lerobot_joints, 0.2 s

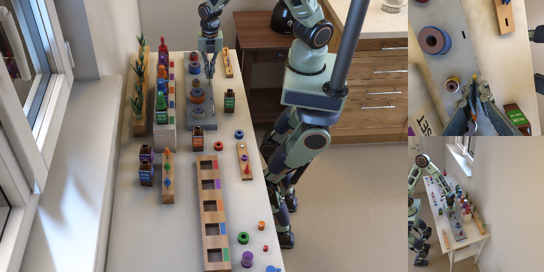R joints -41 30 -46 128 38 37 40, 402 7 84, 0 0 -100, -96 -29 0, 2. Torso joints 404. Base. Camera 106 1361 1067, 16 -70 -69, -97 -23 0
{"j1.pos": -41.3, "j2.pos": 30.2, "j3.pos": -46.5, "j4.pos": 127.7, "j5.pos": 37.5, "j6.pos": 36.8, "j7.pos": 40.3, "grip.pos": 1, "t1.pos": 404.3, "forward.pos": 0.0, "left.pos": 0.0, "turn_left.pos": 0.0}

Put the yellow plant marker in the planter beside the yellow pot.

{"j1.pos": -40.5, "j2.pos": 30.8, "j3.pos": -45.6, "j4.pos": 127.8, "j5.pos": 38.4, "j6.pos": 36.1, "j7.pos": 39.6, "grip.pos": 0, "t1.pos": 404.3, "forward.pos": 0.0, "left.pos": 0.0, "turn_left.pos": 0.0}
